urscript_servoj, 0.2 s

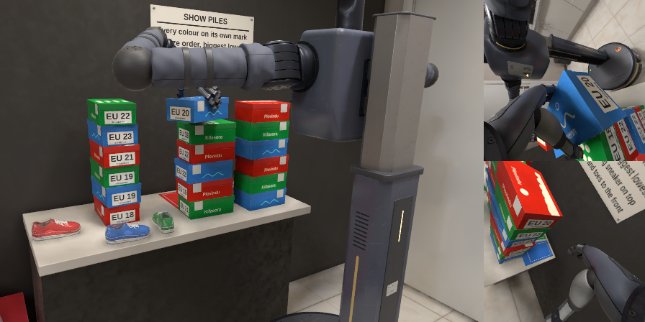R joints 73 82 -61 136 77 -68 22, 424 -267 365, 7 -10 -99, 85 53 0, 96, tips 15 -25 116, 21 118 116, 4 120 117, -12 119 113, -27 112 96. L joints 76 74 -62 111 135 -94 -126, 393 257 397, 31 -47 -82, 91 41 11, 96, tips 16 16 120, 21 -110 120, 4 -108 125, -12 -107 121, -28 -104 103. Torso joints 655. Base. Camera -664 855 508, 78 -57 -23, -58 -81 4
servoj([1.2713, 1.4288, -1.0709, 2.3683, 1.3417, -1.1813, 0.3769]) # right
rq_move(0) # right
set_thumb([0.015, -0.025, 0.116]) # right
set_index([0.021, 0.118, 0.116]) # right
set_middle([0.004, 0.120, 0.117]) # right
set_ring([-0.012, 0.119, 0.113]) # right
set_little([-0.027, 0.112, 0.096]) # right
servoj([1.3278, 1.2972, -1.0876, 1.9305, 2.3476, -1.6330, -2.2014]) # left
rq_move(0) # left
set_thumb([0.016, 0.016, 0.120]) # left
set_index([0.021, -0.110, 0.120]) # left
set_middle([0.004, -0.108, 0.125]) # left
set_ring([-0.012, -0.107, 0.121]) # left
set_little([-0.028, -0.104, 0.103]) # left
set_torso([0.655])
set_base([0.000, 0.000, 0.0000])

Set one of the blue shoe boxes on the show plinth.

servoj([1.2710, 1.4295, -1.0710, 2.3691, 1.3406, -1.1812, 0.3772]) # right
set_index([0.021, 0.119, 0.116]) # right
set_little([-0.028, 0.114, 0.094]) # right
servoj([1.2914, 1.4848, -1.0677, 2.0261, 2.3905, -1.5482, -2.1696]) # left
rq_move(2) # left
set_thumb([0.010, 0.008, 0.122]) # left
set_index([0.021, -0.105, 0.123]) # left
set_middle([0.004, -0.099, 0.126]) # left
set_ring([-0.011, -0.100, 0.123]) # left
set_base([0.000, 0.000, -0.0001])
